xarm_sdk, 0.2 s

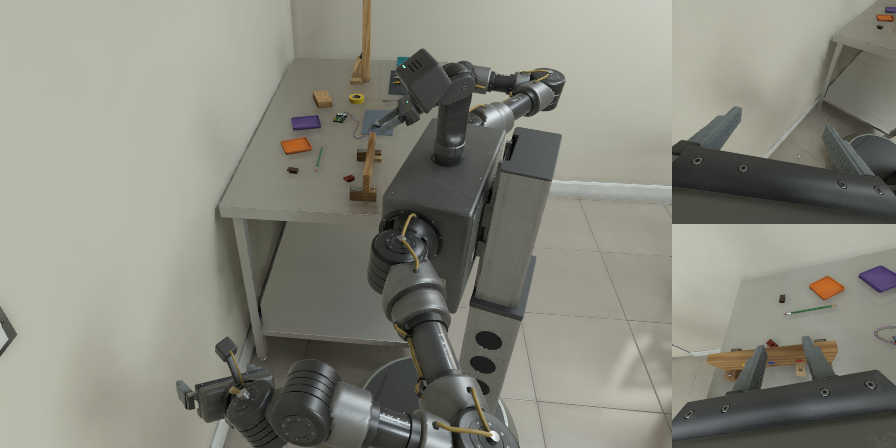R 364 -483 173, 76 33 -56, 39 -92 -1, 48. L 278 566 225, 73 -41 -54, -61 -75 -25, 110. Base. Camera -137 968 976, 33 -71 -62, -91 -41 -2
right.set_servo_cartesian([363.7, -482.5, 173.2, -178.8, -56.0, 22.0])
right.set_gripper_position(373)
left.set_servo_cartesian([278.3, 565.7, 225.2, -155.4, -53.4, -59.2])
left.set_gripper_position(850)
base.move(0.0, 0.0, 0.0)

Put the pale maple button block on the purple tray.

right.set_servo_cartesian([344.3, -502.8, 131.7, -179.5, -55.6, 19.4])
right.set_gripper_position(312)
left.set_servo_cartesian([278.2, 565.9, 225.1, -155.3, -53.4, -59.2])
base.move(0.1, 0.0, 0.0)
